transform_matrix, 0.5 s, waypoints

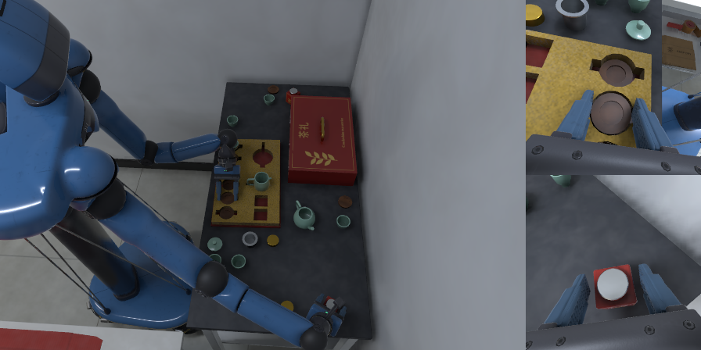R 603 -587 59, 57 42 -71, 59 -81 0, 67. L 426 -70 43, -28 -65 -71, -92 40 0, 53. Base. Camera 275 -839 1313, 20 53 -82, 93 -37 -1
right matrix: 0.570 0.592 0.570 0.603 0.420 -0.806 0.417 -0.587 0.707 0.002 -0.708 0.059; gripper: 0.067
left matrix: -0.282 -0.918 -0.279 0.426 -0.650 0.397 -0.648 -0.070 0.706 -0.002 -0.708 0.043; gripper: 0.053
base: 0.000 0.000 0.000

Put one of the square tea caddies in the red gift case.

right matrix: 0.570 0.592 0.570 0.604 0.420 -0.806 0.417 -0.587 0.706 0.001 -0.708 0.059; gripper: 0.038
left matrix: -0.282 -0.919 -0.277 0.426 -0.650 0.395 -0.649 -0.070 0.706 -0.003 -0.709 0.042; gripper: 0.068
